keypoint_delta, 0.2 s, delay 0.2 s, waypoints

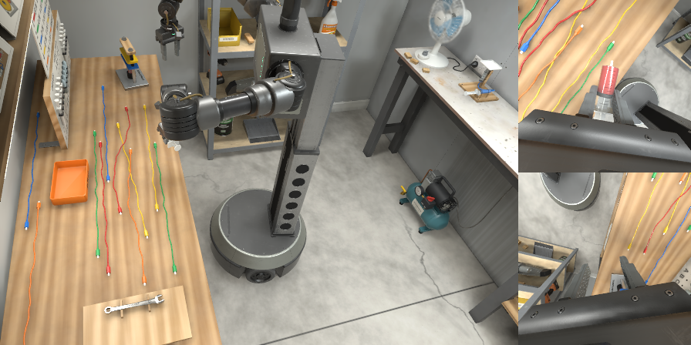R -272 914 1502, -1 100 0, -70 -1 -71, 54. L -224 1055 1127, -23 94 26, 76 1 65, 27. Base. Camera 2050, 9 73 68, 99 -12 0

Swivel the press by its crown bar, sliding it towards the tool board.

R493502500502499500502501500 L493502500495500494509500506 B572495412
